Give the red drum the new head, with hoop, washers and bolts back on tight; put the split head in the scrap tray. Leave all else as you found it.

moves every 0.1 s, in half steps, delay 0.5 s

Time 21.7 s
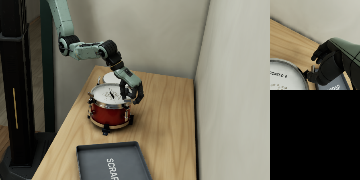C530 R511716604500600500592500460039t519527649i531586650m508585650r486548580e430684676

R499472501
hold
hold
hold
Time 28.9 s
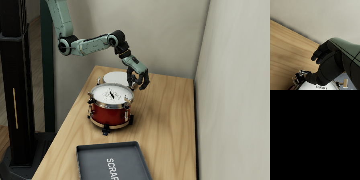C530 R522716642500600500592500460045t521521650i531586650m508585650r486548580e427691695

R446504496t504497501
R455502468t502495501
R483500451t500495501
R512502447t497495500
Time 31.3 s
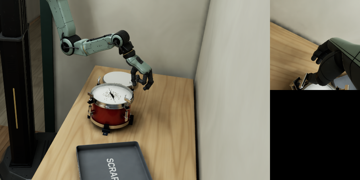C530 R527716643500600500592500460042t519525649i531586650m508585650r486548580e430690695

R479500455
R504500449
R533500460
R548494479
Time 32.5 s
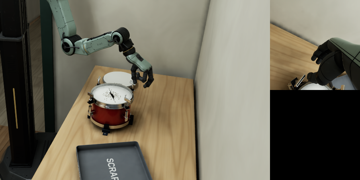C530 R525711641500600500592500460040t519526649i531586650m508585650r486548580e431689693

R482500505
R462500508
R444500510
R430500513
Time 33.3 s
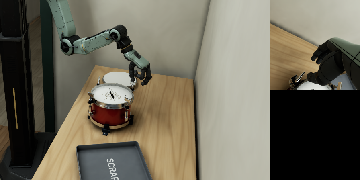C530 R521709642500600500592500460040t519526649i531586650m508585650r486548580e429690694

R417500515
R415500516
R415500516
R423504515
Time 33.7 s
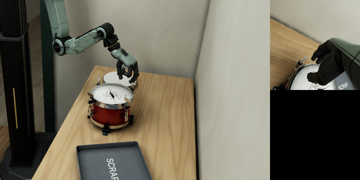C530 R504709645501600500592499460040t519526649i531586650m508585650r486548580e417694700

R442518511
R466532506
R487536502
R501532499
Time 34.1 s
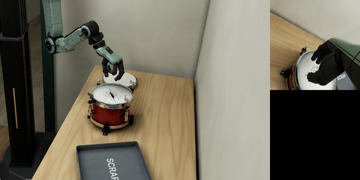C530 R486709649501600500592499460040t519526649i531586650m508585650r486548580e405697709

R514520497
R521506495
R527500495
R530498495
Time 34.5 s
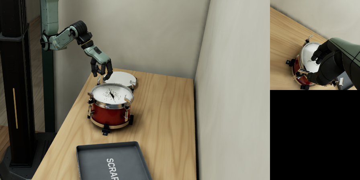C530 R473712651501600500592499460040t519526649i531586650m508585650r486548580e397697718

R532500498t501507499
R535500501t503513499
R535500503t505519499
R536500506t508526499
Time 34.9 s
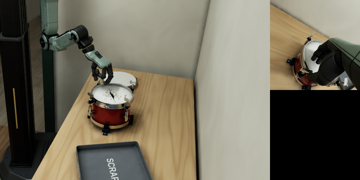C530 R475717651500600500592500460041t519525649i531586650m508585650r486548580e397697718

R530500504t511533498
Rt515539497
Rt518544496
Rt519548494
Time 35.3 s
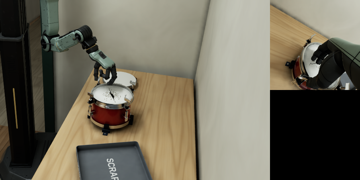C530 R480717651499600500592501460058t513508649i531586650m508585650r486548580e399697715

Rt518543492
Rt502503500
R500498503t494482505
R504498501t492477506
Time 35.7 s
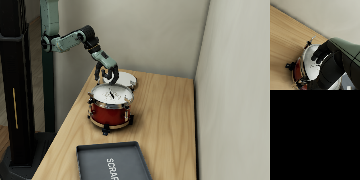C530 R482717651499600500592501461063t509504648i531586650m508585650r486548580e400697714

R508500500t494483503
R507500501
hold
hold
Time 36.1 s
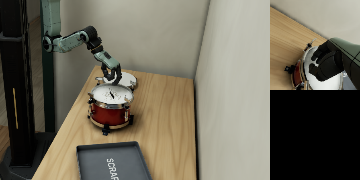C530 R486717651500600500592500461015t528551642i531586650m508585650r486548580e401697713

hold
hold
R499502499
R484502496
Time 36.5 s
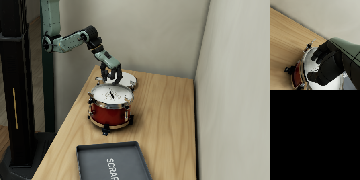C530 R486717651500600500592500460038t520528648i531586650m508585650r486548580e401697713

R470500494
R482500505
R499502518t500497501
R504500537t501497501
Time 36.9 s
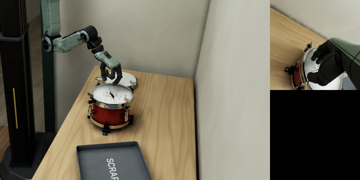C530 R486716652500600500592500460039t520527648i531586650m508585650r486548580e401697713

R491500547t502497501
R468500539t503496501
R451500517t503495501
R450500486t501494501
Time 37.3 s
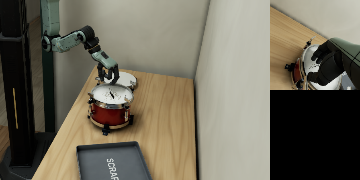C530 R482717651500600500592500460038t519529648i531586650m508585650r486548580e399697715

R465502458
R495502448t498496500
R523500450t497498500
R546498472t497501500
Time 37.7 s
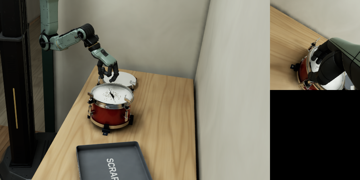C530 R480717659500600500592500460037t519529648i531586650m508585650r486548580e394697720

R554498499t497504499
R543498527t498506499
R524498548t501508499
R494500552t504506499
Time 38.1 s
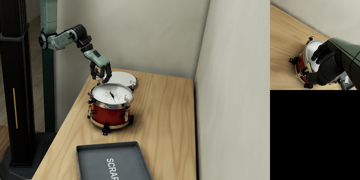C530 R473717652500600500592500460044t522523649i531586650m508585650r486548580e395697720

R467500546t506503500
R450502521
R446502493t503497501
R462502464t501495501
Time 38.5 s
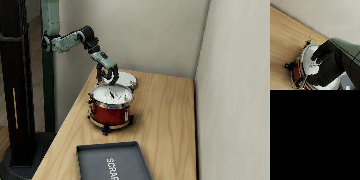C530 R483717651500600500592500460044t515522649i531586650m508585650r486548580e400697714

R487500447t499495501
R519500449t497495501
R542498465t496498500
R552498495t496501500
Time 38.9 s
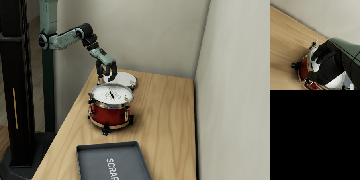C530 R478716659500600500592500460034t520532648i531586650m508585650r486548580e393697721

R549498524t497504499
R526498545t500506499
R500500555t503506500
R470500546t505503500
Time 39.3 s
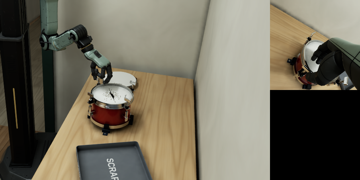C530 R475716650500600500592500460043t523523649i531586650m508585650r486548580e397697718

R450500527t505499501
R448502494
R458502466t501495501
R485500449t499495501
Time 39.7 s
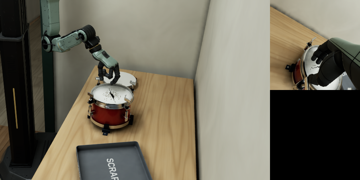C530 R483716653500600500592500460041t515525648i531586650m508585650r486548580e399697715

R514500447
R539500465t496498500
R552500489t496502499
R549498519t497504499
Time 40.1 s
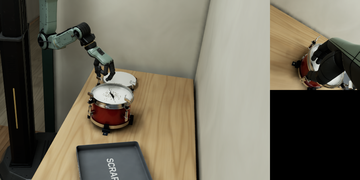C530 R475716658500600500592500460036t522531648i531586650m508585650r486548580e393697722

R531498543t500506499
R501498554t502505499
R474500550t505503500
R454502528
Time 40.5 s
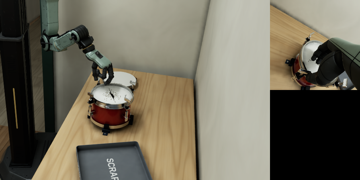C530 R477716649500600500592500460044t521522650i531586650m508585650r486548580e398697716

R445502500t504497501
R457500470t502495501
R479500450t500495501
R510500449t497495501
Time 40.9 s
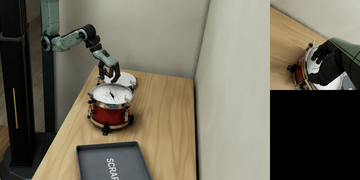C530 R483716656500600500592500460037t515529648i531586650m508585650r486548580e398697716

R536500460
R549498486t496501499
R551498516t497503499
R532500542t499502499
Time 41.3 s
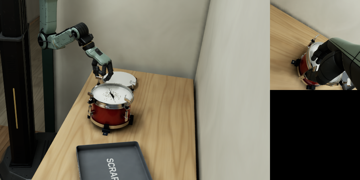C530 R474716657500600500592500460036t523530648i531586650m508585650r486548580e393697722

R507498554
R477498544t501501500
R454500528
R450500500
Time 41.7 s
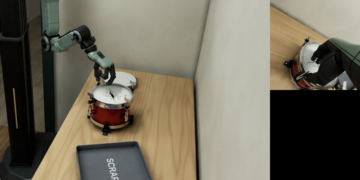C530 R479716649500600500592500460042t520524649i531586650m508585650r486548580e400697714

R457500473
R481500454
R506500448
R532500461
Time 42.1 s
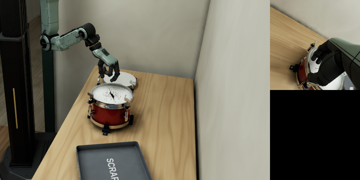C530 R482715658500600500592500460040t519526648i531586650m508585650r486548580e396697718

R546496478
R534474494
R511456500
R499466501
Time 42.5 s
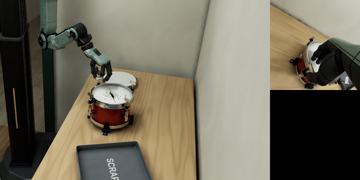C530 R473715654501600500592499460040t520526648i531586650m508585650r486548580e394697721

hold
hold
hold
hold
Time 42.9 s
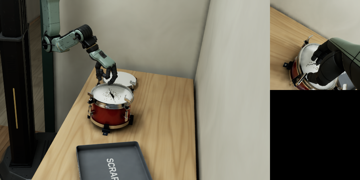C530 R480713648500600500592500460040t520526648i531586650m508585650r486548580e401697712

R509482505t500501500i500498500m500498500
R520464514500496497500t500502500i500499500m500499500r500500499
R539460526498492493500t501510498i500495499m500495498r500500497
R559462537496488490500t500502500i500498500m500499500r500500499
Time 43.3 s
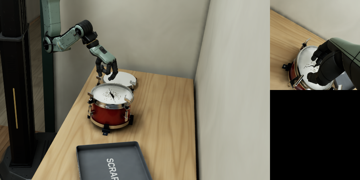C530 R480709648500600500592500460040t520526648i531586650m508585650r486548580e403697711

R568464545496486490500t500506499i500496499m500497499r500500499
R570464548497486489500t499496501i500501500m500501501r500500502
R569462552497484486500r500500501
R565462554497484486500t500497501i500502501
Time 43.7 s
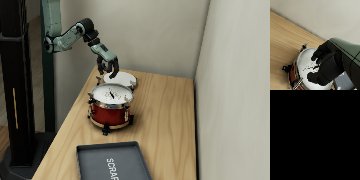C530 R482705650501600500592499461038t520527648i531585650m508584650r486548580e404697709

R561460558498484484500
R557460562500484486500
R552460567500484486500
R548460568498484484500
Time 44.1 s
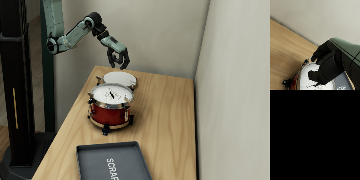C530 R497697659508600497595491470030t520532648i531581649m508582649r486548579e409696707

R544460573498484484500
R540460574500482486500
R537458574501482484500
R534458574501482484500
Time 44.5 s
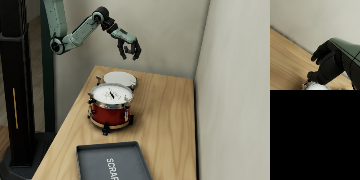C530 R511688671518598496597481482034t520529649i531583650m508583650r486548580e415695706

R527458576501482484500
R522456579504482484500
R513454579504482484500
R507454579502482483500
